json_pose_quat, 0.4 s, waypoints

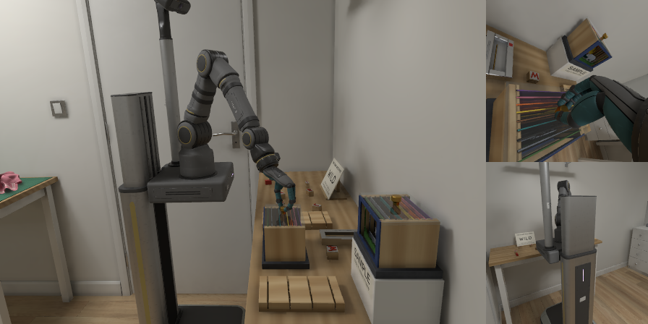R 374 -315 944, -2 -8 -100, 69 -72 4, 10, tips 13 27 104, 20 47 105, 5 52 104. Base. Camera 345 -1190 1296, -9 97 -24, 100 8 -5
{"arm": {"position": [0.374, -0.315, 0.944], "rotation": [0.032, 0.928, 0.370, -0.024], "gripper": 0.010, "thumb": [0.013, 0.027, 0.104], "index": [0.020, 0.047, 0.105], "middle": [0.005, 0.052, 0.104]}, "base": [0.000, 0.000, 0.000]}

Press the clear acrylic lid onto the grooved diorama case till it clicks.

{"arm": {"position": [0.374, -0.316, 0.935], "rotation": [0.012, 0.929, 0.370, -0.016], "gripper": 0.000, "thumb": [0.015, 0.043, 0.099], "index": [0.019, 0.042, 0.103], "middle": [0.005, 0.042, 0.100]}}
